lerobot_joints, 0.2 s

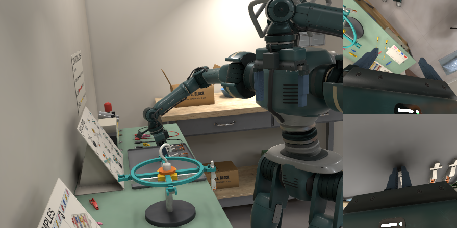R joints 107 111 -134 89 -92 77 11, 160 -595 862, -22 15 -96, -51 -86 -2, 11. L joints 131 46 -104 93 -61 105 -132, 433 238 1272, 0 0 -100, 0 100 0, 110. Torso joints 472. Base. Camera 1218 805 1476, -60 -76 -23, -77 63 -7
{"right_j1.pos": 107.1, "right_j2.pos": 110.8, "right_j3.pos": -134.0, "right_j4.pos": 88.6, "right_j5.pos": -91.8, "right_j6.pos": 76.8, "right_j7.pos": 10.8, "right_grip.pos": 10, "left_j1.pos": 131.2, "left_j2.pos": 46.0, "left_j3.pos": -103.8, "left_j4.pos": 93.1, "left_j5.pos": -60.8, "left_j6.pos": 104.7, "left_j7.pos": -132.4, "left_grip.pos": 100, "t1.pos": 471.7, "forward.pos": 0.0, "left.pos": 0.0, "turn_left.pos": 0.0}

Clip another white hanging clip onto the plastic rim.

{"right_j1.pos": 105.2, "right_j2.pos": 114.0, "right_j3.pos": -126.3, "right_j4.pos": 93.4, "right_j5.pos": -94.3, "right_j6.pos": 81.8, "right_j7.pos": 11.4, "right_grip.pos": 0, "left_j1.pos": 131.2, "left_j2.pos": 46.1, "left_j3.pos": -103.8, "left_j4.pos": 93.2, "left_j5.pos": -60.8, "left_j6.pos": 104.7, "left_j7.pos": -132.4, "left_grip.pos": 100, "t1.pos": 471.6, "forward.pos": -0.1, "left.pos": 0.0, "turn_left.pos": 0.0}
